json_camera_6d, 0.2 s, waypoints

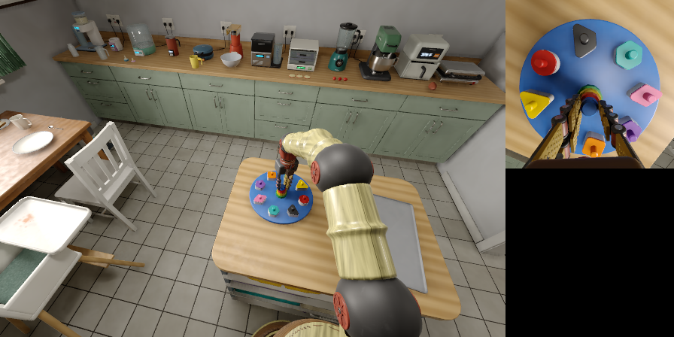R 147 83 1018, 0 66 75, -94 25 -22, 30. Base. Camera 915, 0 -66 -75
{"arm": {"position": [0.147, 0.083, 1.018], "rotation": [0.329, 0.712, -0.620, -0.944, 0.248, -0.216], "gripper": 0.030}, "base": [0.000, 0.000, 0.000]}

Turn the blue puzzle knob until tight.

{"arm": {"position": [0.146, 0.082, 1.018], "rotation": [0.336, 0.714, -0.614, -0.942, 0.256, -0.219], "gripper": 0.039}, "base": [0.000, 0.001, 0.000]}
